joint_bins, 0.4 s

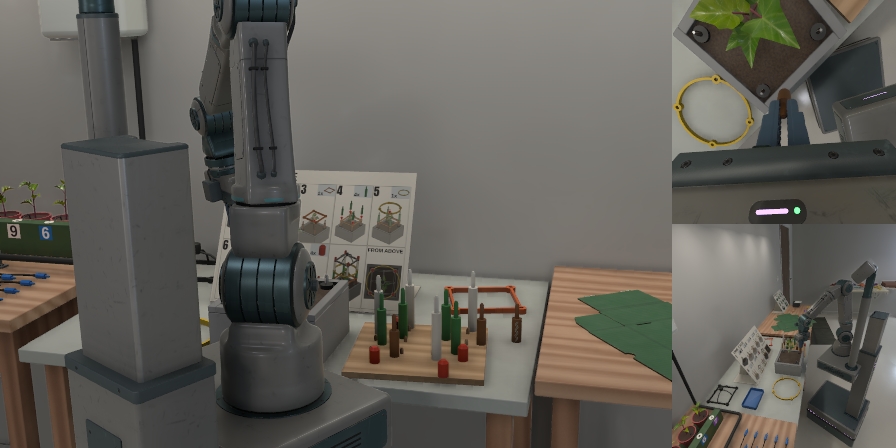R joints -34 4 29 123 -14 52 85, 264 313 986, 15 -4 -99, -24 -97 1, 7. Torso joints 461. Base. Camera -651 -845 1367, 69 69 -24, 70 -71 -3

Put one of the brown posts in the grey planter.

117 150 130 113 112 127 152 1 128 128 128 128
